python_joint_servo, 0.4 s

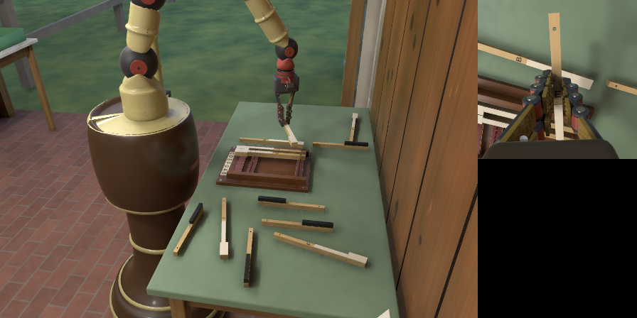R joints -31 16 34 98 0 32 -87, 473 270 931, 0 0 -100, 88 48 0, 12. Torso joints 277. Base. Camera 832 -1145 1640, -31 80 -52, 94 35 -3
arm.servo_j([-0.548, 0.271, 0.591, 1.716, -0.001, 0.556, -1.523])
arm.gripper.move(0.012)
torso.move(0.277)
base.move(0.000, 0.000, 0.000)

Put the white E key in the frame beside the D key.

arm.servo_j([-0.450, 0.238, 0.605, 1.755, -0.008, 0.541, -1.022])
arm.gripper.move(0.000)
